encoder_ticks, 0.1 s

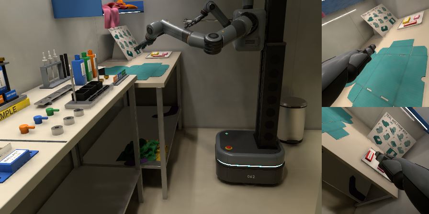R joints -12 56 50 134 74 -102 14, 387 -467 1006, 0 0 -100, 100 0 0, 28, tips 58 103 74, 33 142 96, 6 152 102, -22 144 97. L joints 46 58 -30 96 88 -62 -5, 653 180 921, 0 -25 -97, -73 66 -17, 27, tips 58 -103 74, 33 -140 100, 6 -153 102, -22 -144 98. Torso joints 541. Base. Camera 285 1885 1187, 17 -93 -33, -99 -16 -5
1916,2686,2613,3569,2887,890,2204,28,58,103,74,33,142,96,6,152,102,-22,144,97,2573,2710,1707,3141,3052,1345,1993,27,58,-103,74,33,-140,100,6,-153,102,-22,-144,98,541,0,0,2048

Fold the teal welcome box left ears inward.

1915,2686,2613,3569,2887,890,2204,28,58,104,74,33,143,96,6,153,101,-22,143,98,2516,2709,1749,3085,3085,1402,1844,27,58,-104,74,33,-142,97,6,-152,102,-22,-144,97,541,0,0,2048
